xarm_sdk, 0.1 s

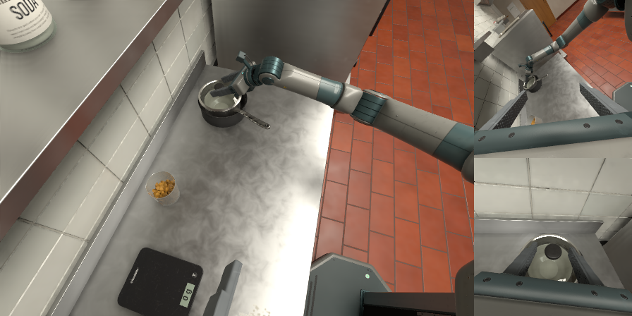R 851 -578 147, 77 -16 -61, -20 -98 0, 76. L 523 77 479, 0 -85 -53, -87 26 -43, 128. Camera 567 73 833, 15 -46 -87, -95 -30 -1
right.set_servo_cartesian([851.2, -578.2, 147.5, 179.6, -52.2, -10.9])
right.set_gripper_position(506)
left.set_servo_cartesian([522.7, 76.6, 479.0, -141.0, -47.4, -137.6])
left.set_gripper_position(850)

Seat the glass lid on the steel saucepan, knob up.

right.set_servo_cartesian([824.9, -573.7, 177.8, 179.6, -52.1, -11.0])
right.set_gripper_position(593)
left.set_servo_cartesian([522.1, 76.5, 479.3, -140.9, -47.4, -137.7])
